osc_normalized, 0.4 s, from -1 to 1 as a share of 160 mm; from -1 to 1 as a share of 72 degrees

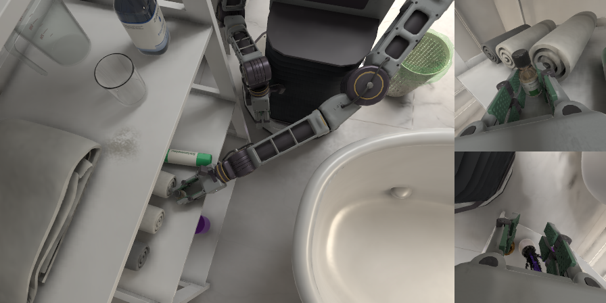R 385 -107 473, 21 19 -96, 94 24 25, 50. L 744 -292 530, 62 -73 -28, -76 -65 3, 30. Camera 797 -43 1412, -25 -16 -95, -29 95 -8

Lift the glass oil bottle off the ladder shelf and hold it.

[0.000, 0.001, 0.000, 0.000, 0.000, 0.000, 0.11, -0.020, 0.028, 0.074, 0.001, -0.003, -0.006, 0.63]
